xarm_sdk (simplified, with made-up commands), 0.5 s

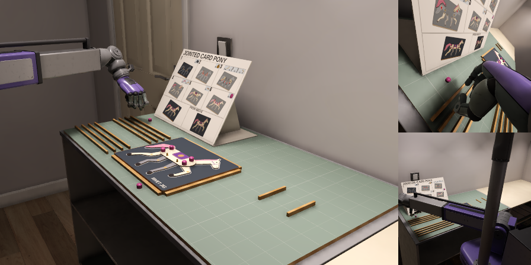R 691 359 56, 0 0 -100, 47 -88 0, 6, tips 18 30 104, 18 66 105, 7 36 86, -9 32 78, -18 32 70. Base. Camera 324 -1017 452, 39 86 -33, 91 -42 0
arm.set_servo_cartesian([690.7, 359.0, 56.4, 179.9, 0.1, 28.3])
arm.set_gripper_position(58)
arm.move_thumb(17.5, 29.6, 104.1)
arm.move_index(17.7, 66.1, 105.4)
arm.move_middle(6.6, 35.8, 86.3)
arm.move_ring(-8.6, 31.7, 78.5)
arm.move_little(-17.9, 32.2, 70.0)
base.move(0.0, 0.0, 0.0)

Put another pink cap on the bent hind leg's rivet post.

arm.set_servo_cartesian([735.2, 351.2, 39.7, 179.8, -0.1, 28.2])
arm.set_gripper_position(56)
arm.move_thumb(17.8, 29.4, 104.9)
arm.move_index(18.0, 65.3, 104.8)
arm.move_middle(6.3, 35.7, 86.2)
arm.move_ring(-8.6, 31.5, 77.9)
arm.move_little(-17.6, 32.3, 70.8)
